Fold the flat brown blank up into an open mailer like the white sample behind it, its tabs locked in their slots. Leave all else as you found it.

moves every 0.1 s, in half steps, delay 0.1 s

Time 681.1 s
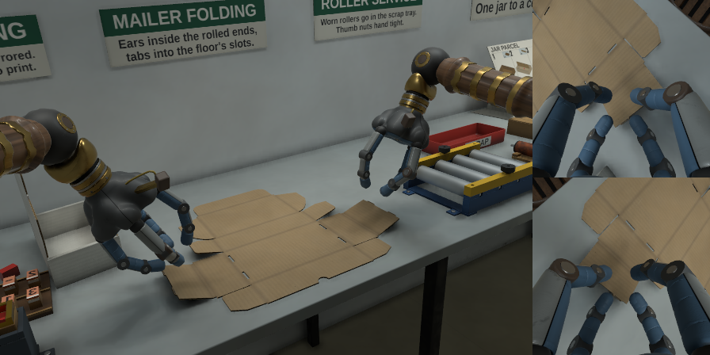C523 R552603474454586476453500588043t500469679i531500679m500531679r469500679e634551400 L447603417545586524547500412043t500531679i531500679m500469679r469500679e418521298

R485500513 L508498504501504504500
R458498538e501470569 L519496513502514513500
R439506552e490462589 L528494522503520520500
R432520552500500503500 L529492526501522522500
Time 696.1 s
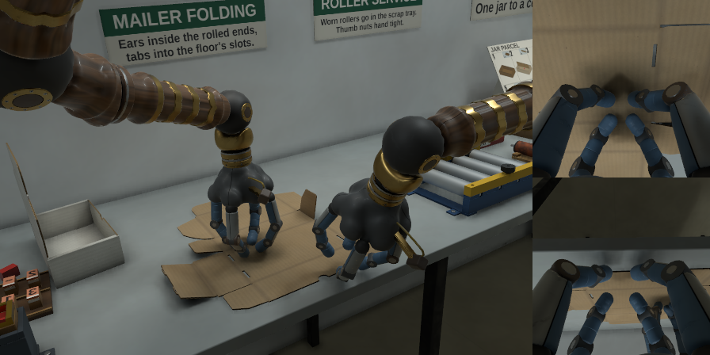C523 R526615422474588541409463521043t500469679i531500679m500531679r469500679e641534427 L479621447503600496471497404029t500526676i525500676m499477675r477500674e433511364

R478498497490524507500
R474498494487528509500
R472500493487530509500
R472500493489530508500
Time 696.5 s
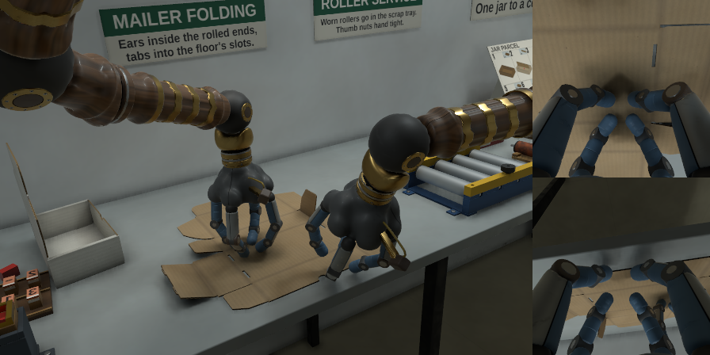C523 R522615421476589538415462536043t500469679i531500679m500531679r469500679e638539421 L479621447503600495471497404029t500526676i525500676m499477675r477500674e433511364

R474500494489530508500
R475500496489530508500
R475500493489530508500
R474500492489530508500
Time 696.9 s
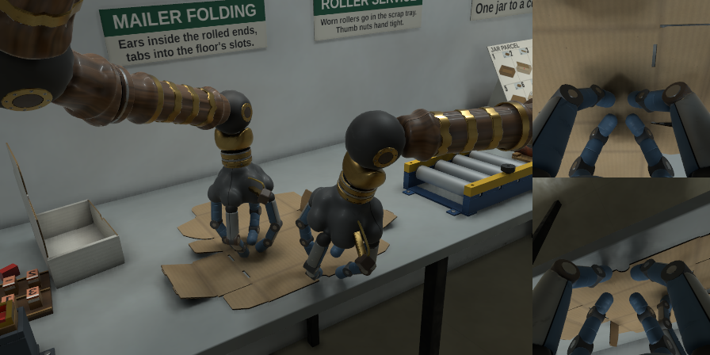C523 R516615420479591535429462559043t500469679i531500679m500531679r469500679e634547411 L479621447503600496471497404029t500526676i525500676m499477675r477500674e433511364

R477500492490530507500
R477500492490530507500
R478502494490528507500
R486512498494518505500
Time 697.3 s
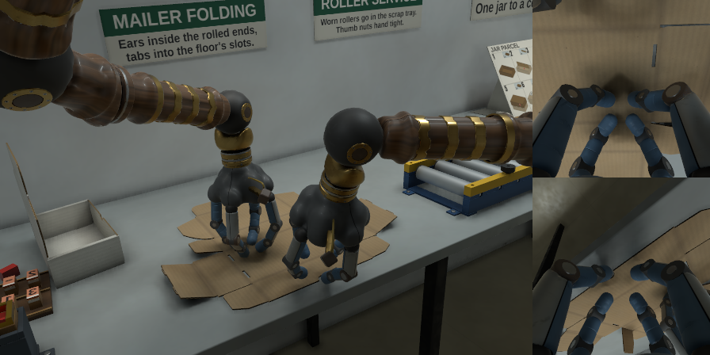C523 R510616418483594531449465579043t500469679i531500679m500531679r469500679e626554398 L479621447503600496471497404029t500526676i525500676m499477675r477500674e433512364

R492518506498506501500
R494514512 Lt500503502m501494503r494500503
R493504515t500499500
R491502519
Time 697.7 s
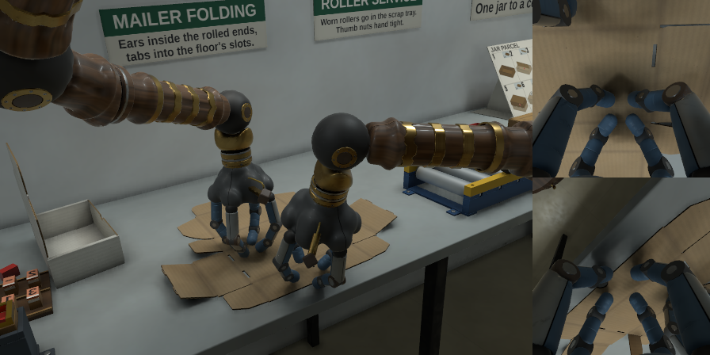C523 R508618419483594529454466582041t500470678i531500679m500531679r469500679e624554396 L479621447503600496471497404029t500526676i525500676m499477675r477500674e433512364

R491502519t500498501e489504488 Lm501495503
R495502514t500498501 Lt500502502r495500503
hold
hold
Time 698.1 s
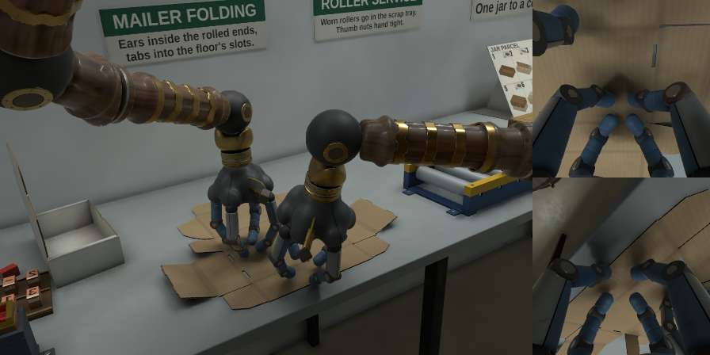C523 R507618421484594529454467582044t500467679i531500679m500531679r469500679e622555394 L479621447503600496471497404029t500526676i525499676m499477675r477500674e433511364

hold
R501506504515500507500t500501500
R503504500527500513500
R501506502520500510500t500502500
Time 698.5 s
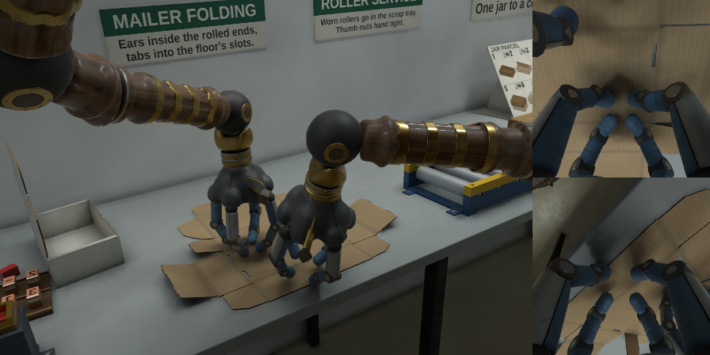C523 R507617421481592534454461580045t500467679i531500679m500531679r469500679e625554397 L479621447503600496471497404029t500526676i525499676m499477675r477499674e433511364

R499508506509500506500 Lt500503502r494501503
R499508508
Rt500502501
hold
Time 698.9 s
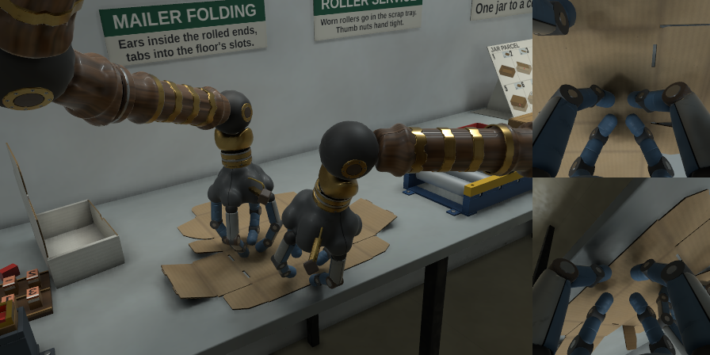C523 R507617420478590538456456578044t500468678i531500679m500531679r469500679e626554397 L479621447503600496471497404029t500526676i525499676m499477675r477500674e433511364

R499504508511500505500
R500500507519500509500
R501498504521500512500
R501496504518500511500t500503499
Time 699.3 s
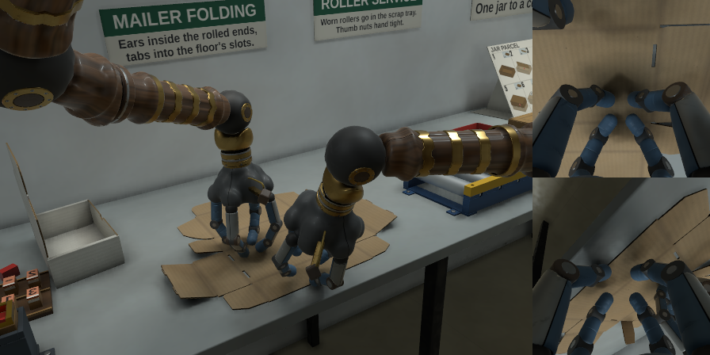C523 R507616420476586544457450575045t500467680i531500679m500531679r469500679e627553398 L479621447503600496471497404029t500526676i525499676m499477675r477500674e433511364

R500498507513500508500
Rt500506498 Lr495500503
hold
Rt500508497
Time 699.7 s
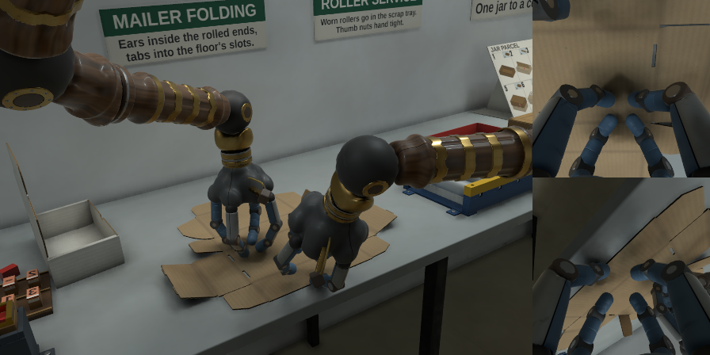C523 R508615420472583549459444572047t500465681i531500679m500531679r469500679e630552400 L479621447503600496471497404029t500526676i525499676m499477675r477500674e433511364

Rt500509497
R499498508508500504500t500509496
R499494506512500506500t500510496
R498492504513500508500
R498490504512500506500t500512495
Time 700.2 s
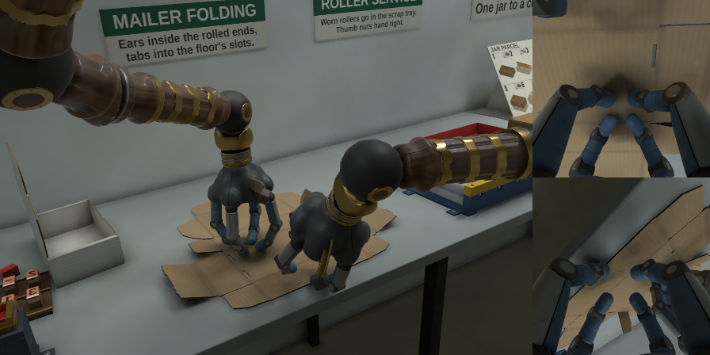C523 R508615420471580552460440570047t500465680i531500679m500531679r469500679e630552401 L479621447503600496471497404029t500526676i525499676m499477675r477500674e433511364

R498490504512500506500
R498492504510500507500t500513495
R498494507t500513495
R496496508505500504500
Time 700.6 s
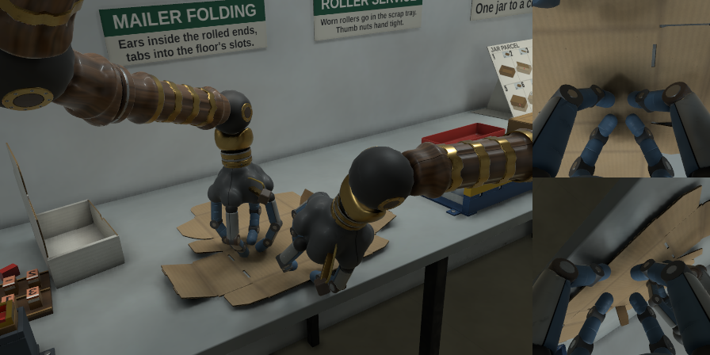C523 R508613419468576556462435566045t500466679i531500679m500531679r469500679e631551402 L479621447503600496471497404029t500526676i525499676m499477675r477500675e433511364

Rt500513495
hold
R496498508
R497492510t500512495
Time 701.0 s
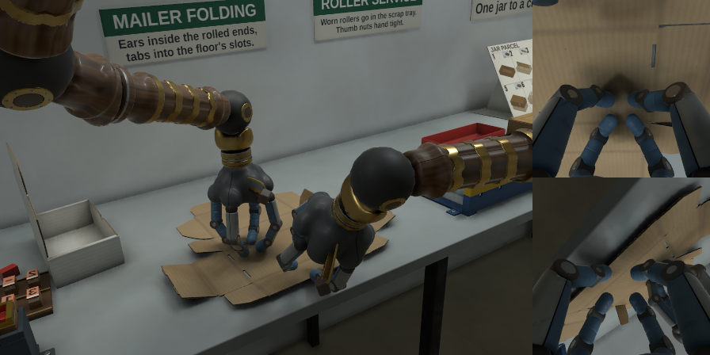C523 R508613419468576557462435566044t500468679i531500679m500531679r469500679e632551402 L479621447503600496471497404029t500526676i525499676m499477675r477500675e433511364

R498488514504498502500
R498486514
R499486506t500495502
R498484504t500490504
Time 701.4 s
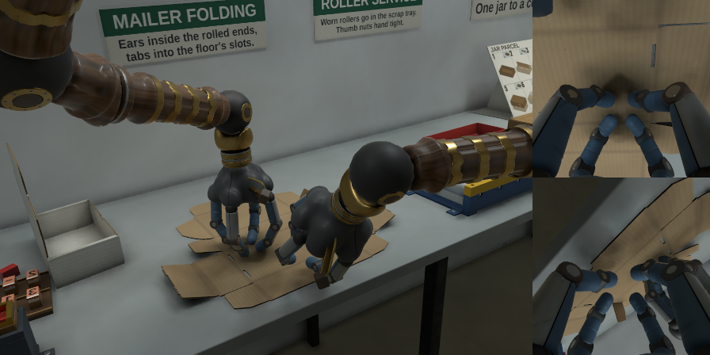C523 R508610421467575557462434565032t500479674i531500679m500531679r469500679e632550403 L479621447503600496471497404029t500526676i525499676m498477675r477500675e433511364

R496484505
R496486505
R498490504497500500500t500498501
R507498490489500495500
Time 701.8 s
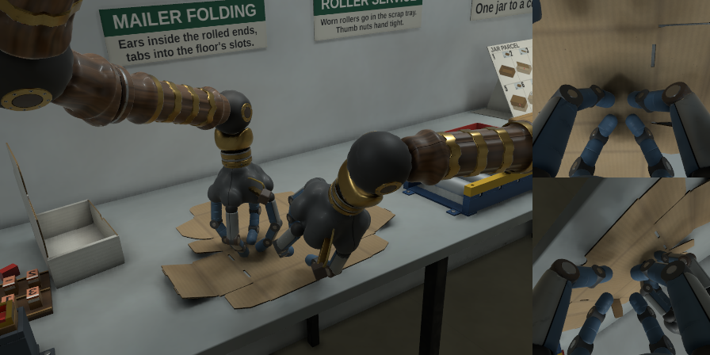C523 R507607423467575557462434565042t500470678i531500679m500531679r469500679e632550403 L479621447503600496471497404029t500526676i525499676m498477675r477499675e433511364

R516506478486498491500
R525510487489488485500e513494511
R533510501495478484500
R539510509500472483500
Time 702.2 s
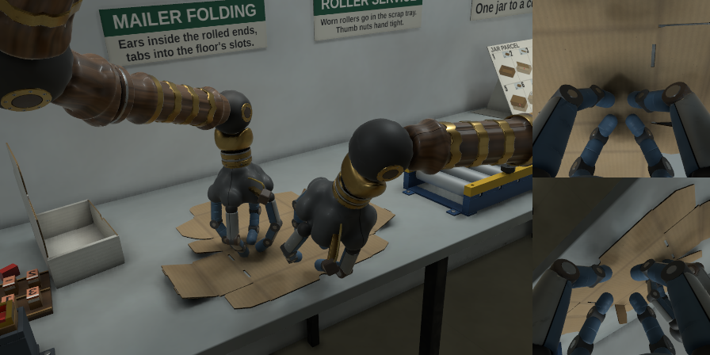C523 R511609420470582549453443567043t500469679i531500679m500531679r469500679e633550404 L479621447503600496471497404029t500526675i525499676m498477675r477499675e433511364

R537510510500470483500
R534510510500470483500
R531510509501470482500
R525510507504470482500
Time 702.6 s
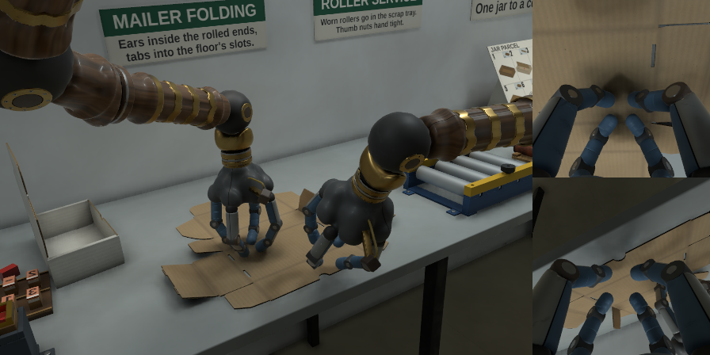C523 R519611422471585544432450553043t500469679i531500679m500531679r469500679e639542415 L479621447503600496471497404029t500526676i525499676m498477675r477499675e433512364

R521510505505472484500
R518512504507472485500
R518512507507472485500
R519510509505470484500
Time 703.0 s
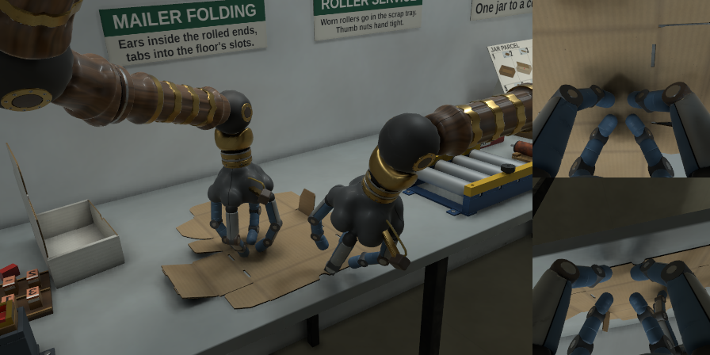C523 R524614424472586542416457533043t500469679i531500679m500531679r469500679e641536425 L479621447503600496471497404029t500526676i525499676m498477675r477499675e433512364

R517508510505472484500
R509504506503484490500
R503502500
hold
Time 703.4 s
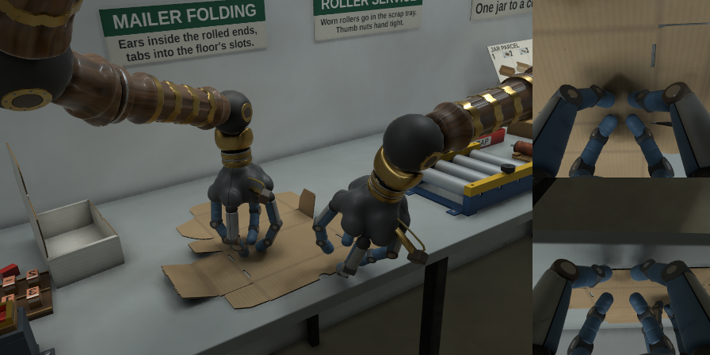C523 R526615425473587540408464517043t500469679i531500679m500531679r469500679e640530433 L479621447503600496471497404029t500526676i525499676m498477675r477500675e433511364

hold
R505500484500502500500 L509518486
R511500467503504500500 L513512478500502497500
R512500462504506499500 L520510466499504496500
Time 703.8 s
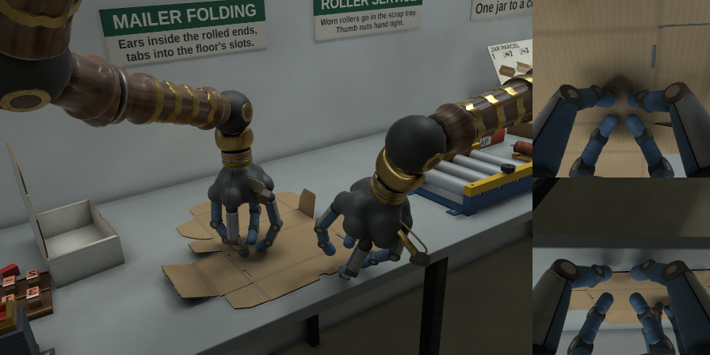C523 R527616423473587541409464518043t500469679i531500679m500531679r469500679e640530432 L479620446503600497471497404030t500525676i525499676m497476675r475499675e432512363

R512500459504506499500 L524510458498506497500i502501501m503495502r496501502e494506485
R512502459503506498500 L526510454499506498500r495502502e495506486
R512504462503506498500 L524512458499506498500t500504502i502500501m502496502e497508485
R510510466504504499500 L518514464498506497500r496502502
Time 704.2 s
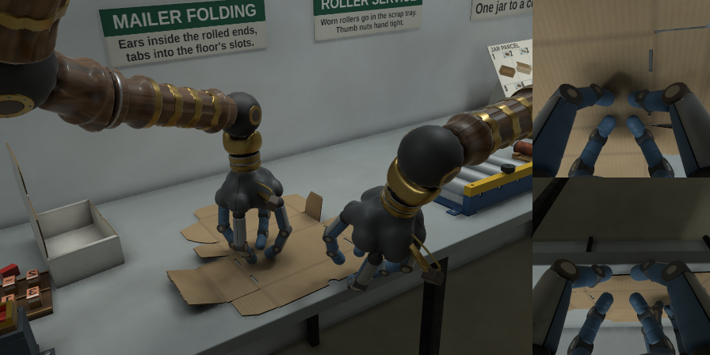C523 R531616415476586544409464521043t500469679i531500679m500531679r469500679e639534428 L484620439503600497467498406033t500526676i527500677m498474676r473498676e430512360

R508516474508504501500 L513518473t500503502i501500501m502498502r498502502
R505524484510502503500 L509522481t500502501i499500500m502499501r499502501
R502526489511500505500 L505524486
R501514494 L506526488496500498500i500501500
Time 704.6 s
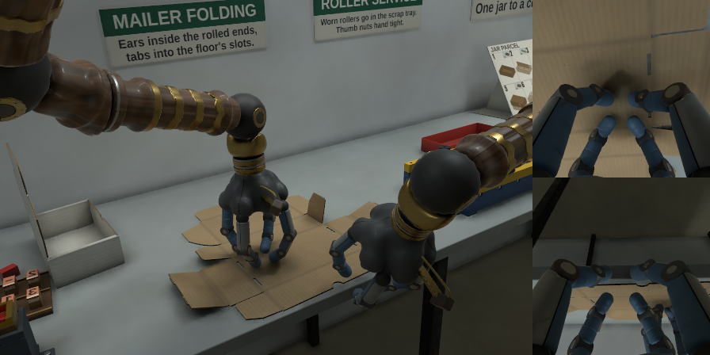C523 R532620410475583550410461521043t500469679i531500679m500531679r469500679e638537425 L486620437503600498465499406033t500526676i527499677m498473676r472498675e429513358

R500504497 Li499501500m502500501r500502501
Lt500501501i497501499m502502500r502502501
Lt500500501i496501499m503503500r504501501
L505524486
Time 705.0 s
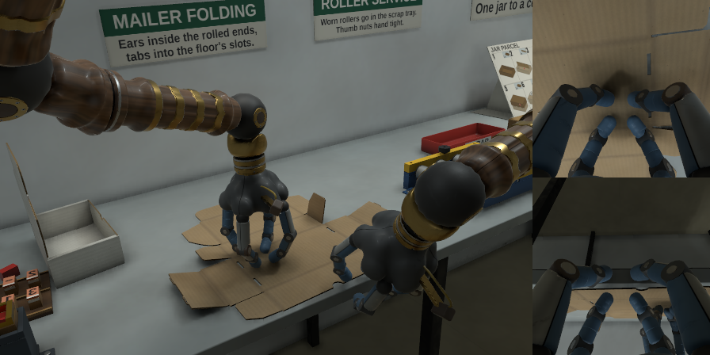C523 R532621410474582551411460520043t500469679i531500679m500531679r469500679e637538424 L486620437503600497464498407032t500525676i525500676m498474675r474499675e429513358

L506520488
L506514488t500503502i501500501m501499502r498502502
L508514487t500504502i503500501m501497502r496502502
L510514483t500505503i505500502m501496503r495502503
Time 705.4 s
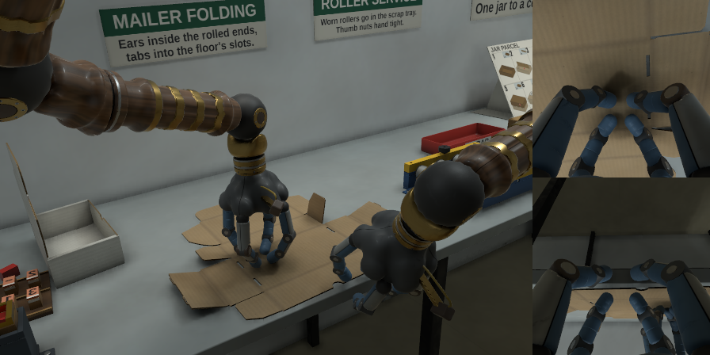C523 R532621410474582551411460520043t500469679i531500679m500531679r469500679e637538424 L486620436503600497464498407028t500524675i523500676m498476675r477498675e429513358

L513514481i505500502m502495503r494502503
L513514478t500506503i505500502
L513514478m502494503r494502503
L512514479i504500502
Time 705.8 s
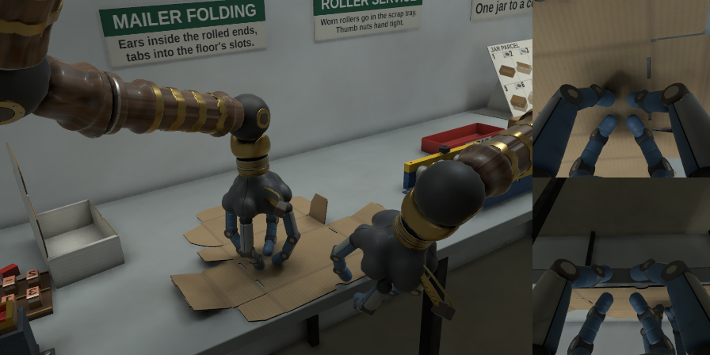C523 R532621410474582551411460520043t500469679i531500679m500531679r469500679e637538424 L488620434503600497465498407029t500525676i526500677m498476676r475499675e429513357

L512514479
L512516479m503495503r495502503
L510516483t500505502i504500501
hold
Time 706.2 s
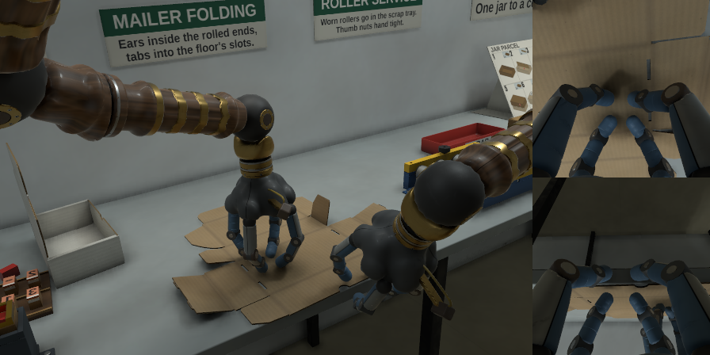C523 R532621410474582551411460520043t500469679i531500679m500531679r469500679e637538424 L489620432503600497465498406032t500526676i527500677m497474676r473498676e429514356

hold
hold
R506500501500498500500e498490514 L510516483t500503502i501500501m503496502r497502502
R510500503500496500500e490478534 L513516478i500500501m503497502r498502502
R510502503500494500500e474466556 L515516477
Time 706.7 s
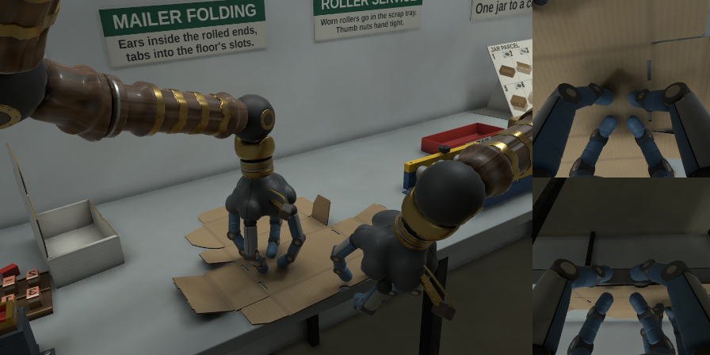C523 R533621410474582551411460519043t500469679i531500679m500531679r469500679e636535427 L490620431503600497465498406033t500526677i528499677m497474676r473497676e429514355

R507502502e458458568 L515516477
R505500504500498500500e447456566 L513516478i502501501m503497502r498502502
R501498502500498500500e447460556 L510516480t500504502m503496502r497502502
Re465476533 L509516481r496502502
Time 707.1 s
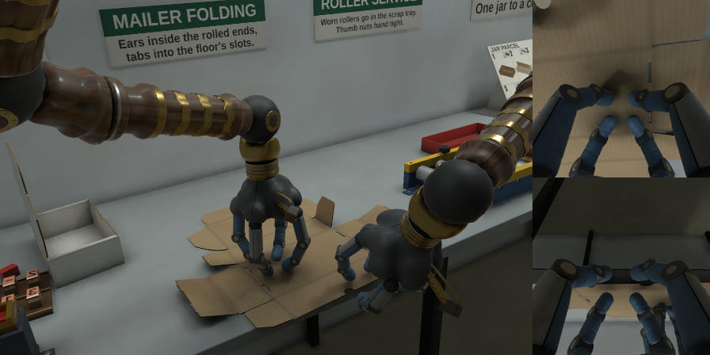C523 R534621411472582550410459517043t500469679i531500679m500531679r469500679e628528438 L492620429503600497465498406032t500526677i527499677m497474676r473498676e428515354

hold
L506516488i503501501
Lr496502503
R500500500 Lt500505502
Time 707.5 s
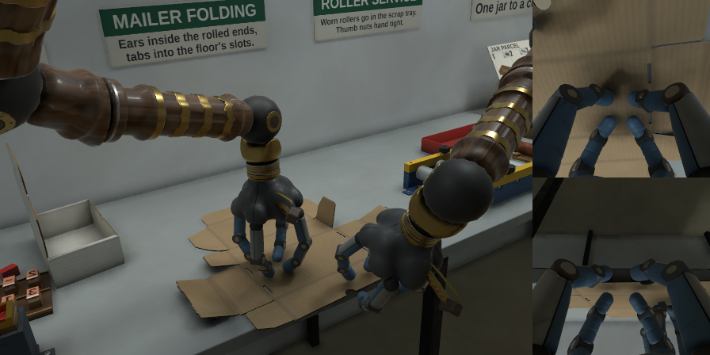C523 R534621411472582550410459516043t500469679i531500679m500531679r469500679e624526442 L492620428503600497465498407033t500526677i527499677m497473676r473498676e428515354

R495504504500498500500 L504520492m503496502
R491508509500496500500 L502524496
R491506511
R493500510 Lt500503502i501500501m503497502r498502502
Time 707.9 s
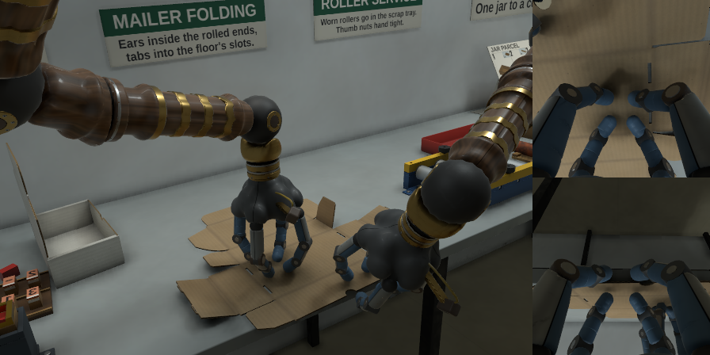C523 R533622412471582550410459515043t500469679i531500679m500531679r469500679e623525442 L492620428503600497465498406033t500527677i528500677m497474676r473498676e429515354

R495490506 Lt500502501i499500500m503499501r499502501
R496480505 Lt500501501
R496476505
R498476507 Lt500500501i497499499m503500501r501501501
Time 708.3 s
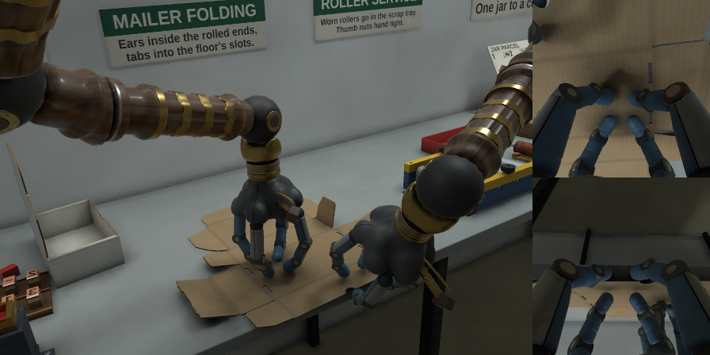C523 R532620413471582549410459515044t500468679i532499679m500531679r469500679e623524443 L492620428503600496465498406033t500527677i528501677m497474676r473499675e429515354

R494478509t500502499
R494478512i498502499
R492478513t500504499i498503499
R491482514i498504499 Lt500501501i501500500
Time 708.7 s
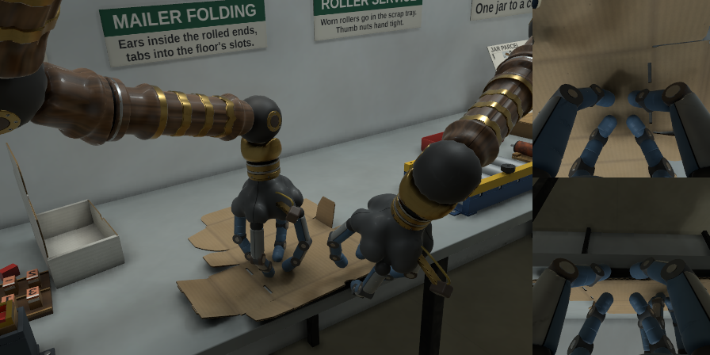C523 R531615415471582549410460515045t500466680i533498679m500531679r469500679e624522445 L492620428503600496465497406032t500527676i525500676m498475676r474499675e429515355

R493488510t500505498i497504499 Li501500501m502499502r498501502
Lt500502501i502500501m502498502
Ri497504499
Rt500504498i497504498
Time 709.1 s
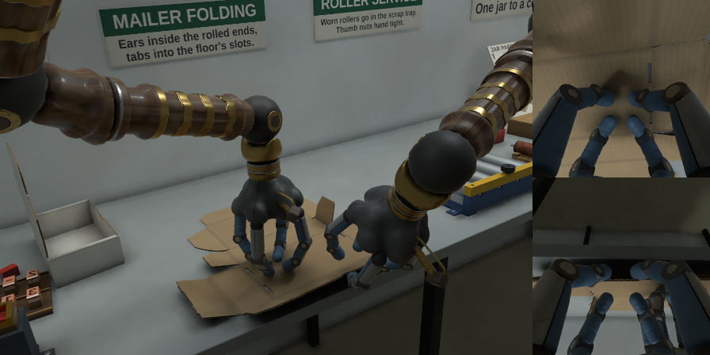C523 R530614416471582549410460515044t500468679i532499679m500531679r469500679e624521446 L492620428503600496465497406032t500527676i526500677m498475676r474499675e429515355

R497496502
R498492507
R497492510500498500500i497503499 Lt500501501i501500500m502498501
R501506502499498498500i496503499
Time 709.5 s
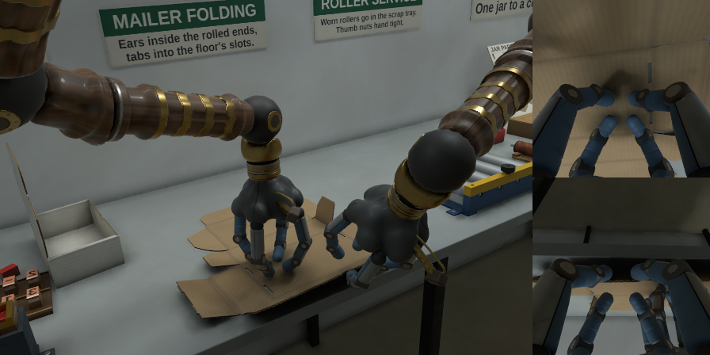C523 R530613417471582549410460515043t500469679i532500679m500531679r469500679e624521446 L492620428503600496465498406032t500527676i526500677m498475676r474499675e429515354

R507522490t500503499 Li500500501m502499501r499501501
R508524484497500500500 Lt500501501i499500500m502500501r500501501
R508516484496500498500 L500522493t500500501i498500500m502501501r501501501
R510504483495500496500t500501500e497496502 L496518501
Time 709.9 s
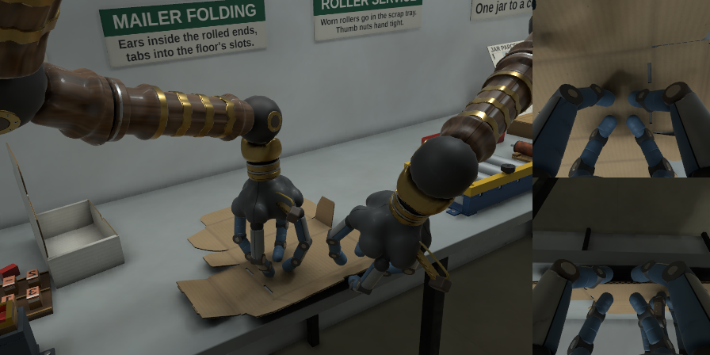C523 R531617415472583548409461515041t500471678i530502678m500531679r469500679e625522445 L492620428503600496465498406032t500527676i526500677m498475675r474499675e429515354

R509494486t500500501i499500500 L491516511m502500501r500501501
R504490499496500498500t500498501i499499500 L485514523t500501501i501500500m501498502r498501502
R498492511494500499500t500497501i500499501 L479514533t500502502i502500501m500495503r495500503e507496517
R496494518494498499500i502498501 L477514539t500503502i503500501r494500503e510494520
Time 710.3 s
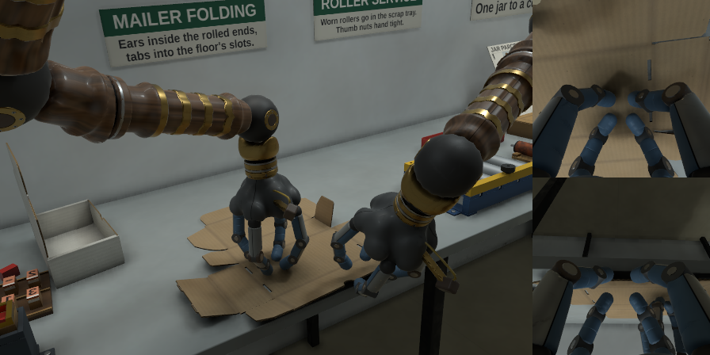C523 R533616413473585546409463516041t500471678i529502678m500531679r469500679e625521446 L491620431503600495465496406029t500526676i525500676m500477675r477500675e430515356

R497496520494498499500 L475514540t500503502i504500501m499494503e511496519
R496496518496500501500 L473514542m499493503r493499503
R496498515 L473514542t500503502i503500501
R495498516498500501500 L475514540t500503502i503500501m499493503r493499503
